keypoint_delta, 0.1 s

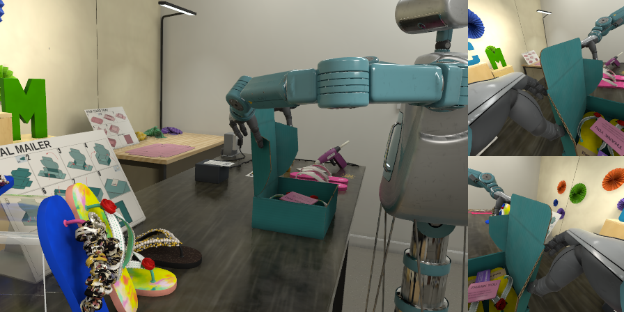R 161 169 1446, 0 81 -58, -94 -20 -27, 71, tips 14 4 125, 21 89 125, 4 90 125. L 56 169 1168, 38 81 44, 53 19 -82, 71, tips 15 -4 124, 21 -90 125, 4 -91 125. Base. Camera 1337, 1 19 98, 100 -4 0

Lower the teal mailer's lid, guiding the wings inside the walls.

R519499484470496482483494508t501507500i500495500m500496500 L526500499489496533482495505t501493500i500506500m500504500 B500500500
